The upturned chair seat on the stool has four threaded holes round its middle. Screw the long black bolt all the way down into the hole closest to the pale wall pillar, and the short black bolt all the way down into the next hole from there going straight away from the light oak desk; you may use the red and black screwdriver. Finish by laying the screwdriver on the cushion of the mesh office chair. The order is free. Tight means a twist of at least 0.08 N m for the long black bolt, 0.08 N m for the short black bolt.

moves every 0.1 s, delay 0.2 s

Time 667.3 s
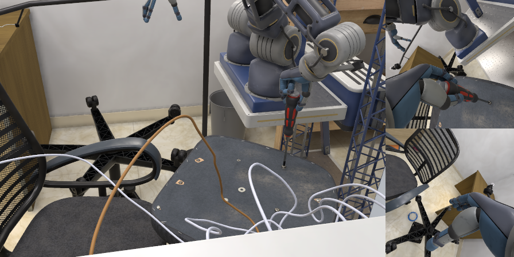C531 R478583554500600500402500482081t513490603i518589604m503590605r489590602e562506608 L561608463498600505526505404021t514480604i521448605m507445605r492464547e528524494

L501500500500512500500
hold
hold
L500499501
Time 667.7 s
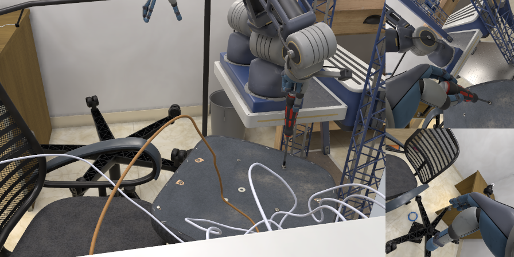C531 R478583554500600500402500482081t513490603i518589604m503590605r489590602e562506608 L562608463500600505495505400021t514480604i521448605m507445605r492464547e527523497

L500498501500496500500
L500498501500476500500
L500499501500454500500
L501499502500443500500e507505486
L500499501500442500500
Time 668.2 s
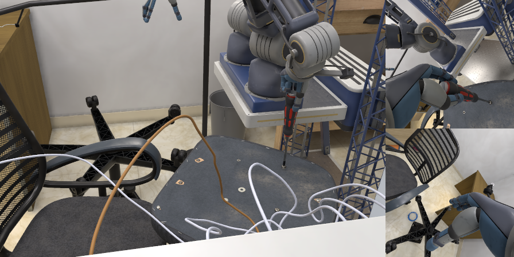C531 R478583554500600500402500482081t513490603i518589604m503590605r489590602e562506608 L561608463499600504520504402021t514480604i521448605m507445605r492464547e528524494

L499499501500442501500
L499499501499443501500e503495506
L500498500499443500500
L499499499500442500500e491494517
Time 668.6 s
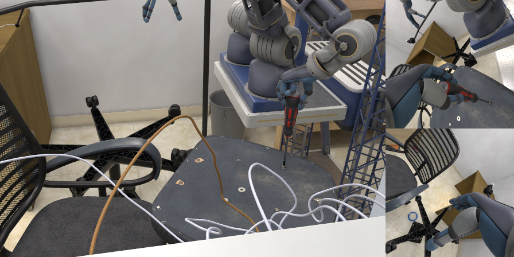C531 R478583554500600500402500482081t513490603i518589604m503590605r489590602e562506608 L561608463496600502588505453021t514480604i521448605m507445605r492464547e531523493

L499499499500442501500e481498520
L500499499500447500500
L500500500500467500500
L501501500500492500500
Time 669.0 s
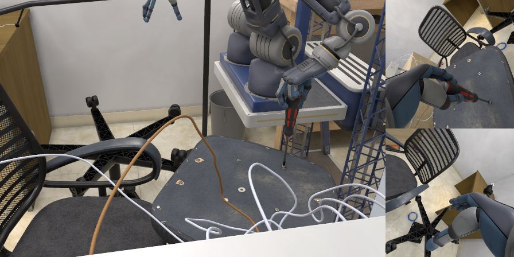C531 R478583554500600500402500482081t513490603i518589604m503590605r489590602e562506608 L560608462496600497593505536021t514480604i521448605m507445605r492464547e523523501

L501501501500523500500e515497488
L501501502500547500500
L502500501500557500500e524500478
L503500501500559500500
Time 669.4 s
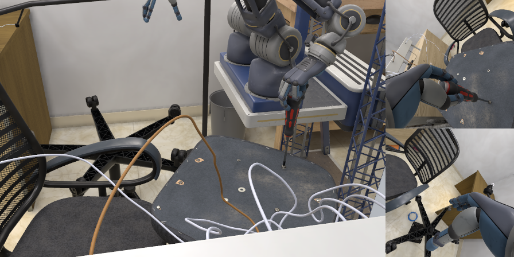C531 R478583554500600500402500482081t513490603i518589604m503590605r489590602e562506608 L560608463496600498595504532021t514480604i521448605m507445605r492464547e528521499

L502501501500559500500e505508483
L502500501500559501500
L502500500501559500500
L503500500501559500500
